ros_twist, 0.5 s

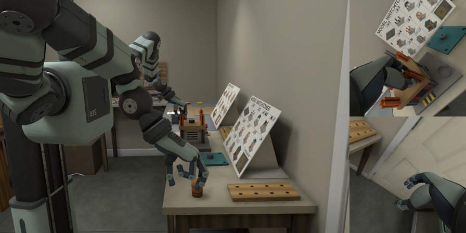R 422 -185 1003, -1 1 -100, 100 0 -1, 44, tips 13 11 105, 20 68 106, 5 68 105, -8 34 56. L 255 616 962, 5 -1 -100, -99 -14 -4, 8, tips 13 -25 105, 13 -54 105, 5 -37 60, -8 -34 53. Base. Camera 524 -703 1267, -22 95 -22, 98 22 -4

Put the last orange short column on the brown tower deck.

right_twist: {linear: {x: 0.000, y: 0.000, z: 0.000}, angular: {x: 0.00, y: 0.00, z: 0.00}}
right_gripper: {position: 0.045}
right_thumb: {thumb_x: 0.000, thumb_y: 0.000, thumb_z: 0.000}
right_index: {index_x: 0.000, index_y: 0.000, index_z: 0.000}
right_middle: {middle_x: 0.000, middle_y: 0.000, middle_z: 0.000}
right_ring: {ring_x: 0.000, ring_y: 0.000, ring_z: 0.000}
left_twist: {linear: {x: -0.001, y: -0.001, z: -0.006}, angular: {x: 0.00, y: 0.00, z: 0.00}}
left_gripper: {position: 0.005}
left_thumb: {thumb_x: -0.001, thumb_y: 0.001, thumb_z: 0.000}
left_index: {index_x: 0.000, index_y: 0.000, index_z: 0.000}
left_middle: {middle_x: 0.000, middle_y: 0.000, middle_z: -0.002}
left_ring: {ring_x: 0.000, ring_y: 0.000, ring_z: -0.002}
cmd_vel: {linear: {x: 0.000, y: 0.000}, angular: {z: 0.000}}
